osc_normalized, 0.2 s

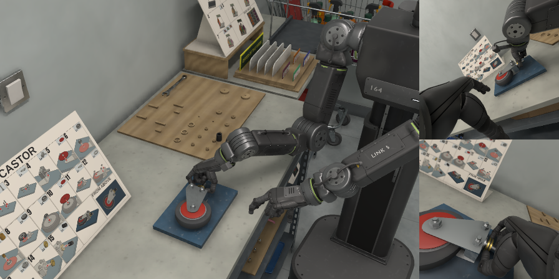R 547 -393 31, 33 4 -94, 11 -99 0, 14, tips 14 21 90, 14 58 91, 5 37 57, -9 34 51, -18 34 46. L 589 -148 117, 14 -26 -96, -43 85 -29, 81, tips 13 10 103, 20 -86 105, 5 -90 106, -8 -34 55, -18 -33 50. Base. Camera 1311 148 938, -66 -44 -61, -55 83 0

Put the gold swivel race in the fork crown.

[0.004, -0.001, 0.000, 0.000, 0.000, 0.000, 0.72, 0.000, 0.000, 0.000, 0.000, 0.000, 0.000, 0.000, 0.000, 0.000, 0.000, 0.000, 0.000, 0.000, 0.000, 0.000, -0.001, 0.002, 0.000, 0.000, 0.000, 0.000, -1.00, 0.000, 0.000, 0.000, 0.000, 0.000, 0.000, 0.000, 0.000, 0.000, 0.000, 0.000, 0.000, 0.000, 0.000, 0.000, 0.000, 0.000, 0.000]
